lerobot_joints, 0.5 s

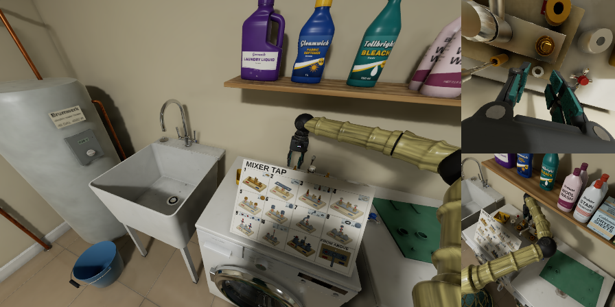R joints 105 57 71 89 -82 -84 57, 803 -431 942, -2 0 -100, 45 89 -1, 40. Torso joints 609. Base. Camera 139 -11 1476, 82 -9 -56, -11 -99 0
{"j1.pos": 104.6, "j2.pos": 57.0, "j3.pos": 71.0, "j4.pos": 89.1, "j5.pos": -81.8, "j6.pos": -84.4, "j7.pos": 57.3, "grip.pos": 36, "t1.pos": 608.8, "forward.pos": 0.0, "left.pos": 0.0, "turn_left.pos": 0.0}

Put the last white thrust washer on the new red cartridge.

{"j1.pos": 103.9, "j2.pos": 57.2, "j3.pos": 70.2, "j4.pos": 89.2, "j5.pos": -82.5, "j6.pos": -82.6, "j7.pos": 57.3, "grip.pos": 36, "t1.pos": 609.0, "forward.pos": 0.1, "left.pos": 0.0, "turn_left.pos": 0.0}
